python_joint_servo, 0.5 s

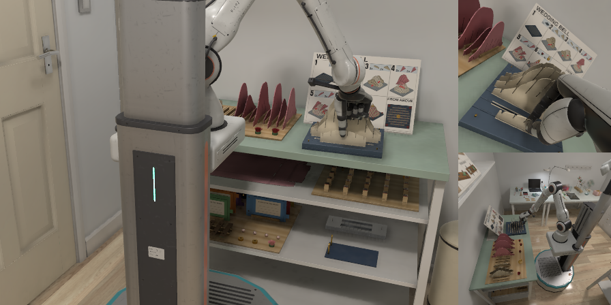R joints 61 27 120 73 42 -140, 442 -385 834, 12 0 -99, 99 -9 12, 0, tips 22 57 176, 23 74 179, 9 64 89, -14 61 79, -31 60 72. Torso joints 513. Base. Camera -1278 -541 1372, 89 29 -35, 32 -95 2
arm.servo_j([1.069, 0.469, 2.103, 1.267, 0.730, -2.437])
arm.gripper.move(0.000)
arm.move_thumb(0.022, 0.057, 0.176)
arm.move_index(0.023, 0.074, 0.179)
arm.move_middle(0.009, 0.064, 0.089)
arm.move_ring(-0.014, 0.061, 0.079)
arm.move_little(-0.031, 0.060, 0.072)
torso.move(0.513)
base.move(0.000, 0.000, 0.000)

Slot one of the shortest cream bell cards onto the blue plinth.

arm.servo_j([1.075, 0.498, 2.099, 1.304, 0.734, -2.476])
arm.move_thumb(0.023, 0.069, 0.172)
arm.move_index(0.025, 0.063, 0.174)
arm.move_ring(-0.014, 0.062, 0.079)
arm.move_little(-0.030, 0.059, 0.072)
